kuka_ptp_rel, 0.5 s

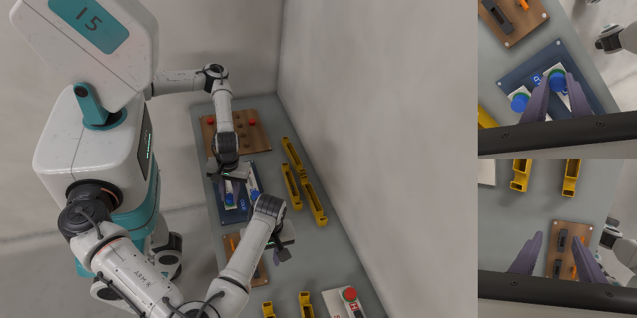R joints 89 50 -95 111 -93 85 -36, 427 -217 108, 0 0 -100, -99 -12 0, 53. L joints 78 24 -93 114 -103 88 161, 351 50 64, 0 0 -100, -95 32 0, 30. Torso joints 387. Base. Camera 325 -643 991, 6 68 -73, 99 -10 -2

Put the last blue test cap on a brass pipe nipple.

R: PTP_REL {A1 -0.11, A2 -0.05, A3 -0.07, A4 -0.10, A5 -0.09, A6 -0.11, A7 -0.04}
L: PTP_REL {A1 2.32, A2 -0.30, A3 -2.82, A4 -0.17, A5 1.13, A6 -2.38, A7 -36.33}
L: GRIP(0.0)
SET_torso({t1 1.0})
